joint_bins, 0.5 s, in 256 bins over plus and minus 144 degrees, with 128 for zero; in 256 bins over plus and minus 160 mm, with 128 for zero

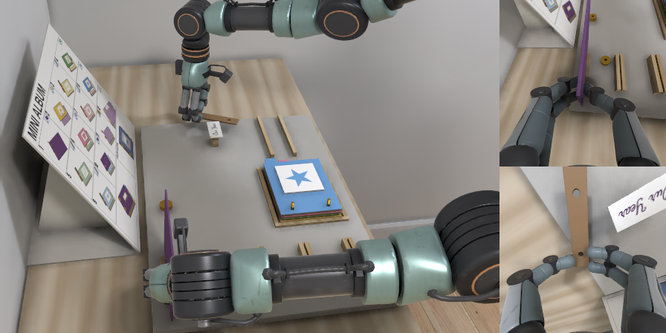R joints 45 33 30 23 -81 -92, 548 -573 838, 0 0 -100, 45 89 0, 16, tips 0 -19 130, 12 14 131, -12 14 130. L joints 43 -10 43 38 -75 -1, 646 -25 889, 12 -70 -70, -99 -4 -12, 0, tips 0 7 144, 12 -7 146, -12 -7 146. Torso joints 769. Base. Camera 669 601 1554, -17 -79 -59, -98 19 3

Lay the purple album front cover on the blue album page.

128 128 128 128 128 128 2 128 130 127 128 127 127 128 127 127 128 128 128 128 128 128 0 128 128 128 128 128 128 128 128 128 128 128 128 128
